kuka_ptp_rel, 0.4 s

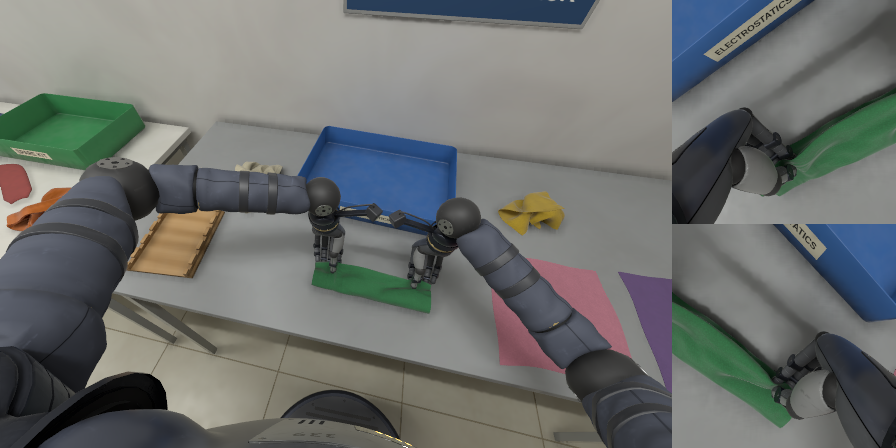R joints 34 27 -45 102 43 -102 48, 440 -119 48, -56 5 -83, 83 3 -56, 0, tips 15 40 123, 21 52 126, 4 50 125, -13 47 122, -28 49 110. L joints 74 31 -99 98 71 -71 72, 448 75 49, -56 -5 -83, -83 2 56, 0, tips 14 -38 124, 22 -49 125, 4 -48 124, -12 -47 122, -28 -49 109. Torso joints 787. Base. Head 10 52. Camera 125 13 641, 60 11 -79, 17 -98 0

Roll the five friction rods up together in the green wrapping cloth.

R: PTP_REL {A1 -5.34, A2 4.30, A3 -1.34, A4 12.49, A5 -8.93, A6 4.26, A7 5.19}
L: PTP_REL {A1 0.50, A2 3.05, A3 -3.39, A4 11.21, A5 -15.28, A6 1.50, A7 12.43}
L: GRIP(0.2)
